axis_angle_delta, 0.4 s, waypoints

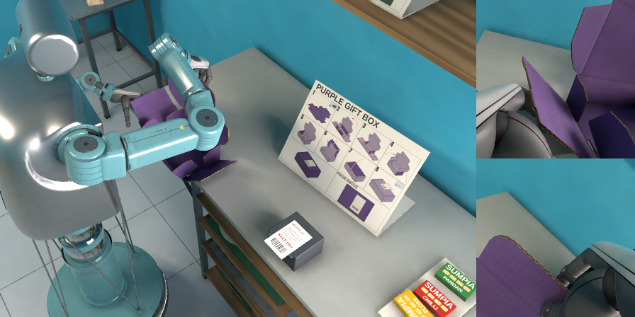R 498 35 1046, 0 0 -100, 100 7 0, 0, tips 15 39 123, 21 50 124, 2 51 125. L 352 210 840, 3 -85 -53, -99 -8 8, 96, tips 15 12 123, 21 -106 124, 4 -106 125. Base. Camera -55 -1108 2091, 35 57 -74, 85 -53 -1

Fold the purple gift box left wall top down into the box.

right position: 3.4 0.1 -1.2; rotation: -0.49 0.87 0.06 0.5; gripper: 0.1; thumb: 0.4 2.7 -1.3; index: -0.1 -1.7 -0.9; middle: 0.2 -1.0 -0.5
left position: 0.1 -3.6 1.1; rotation: 0.40 -0.56 0.73 11.5; thumb: 0.0 0.1 0.0; index: 0.0 0.0 0.0; middle: 0.0 0.0 0.0
base: 0.0 0.0 0.0
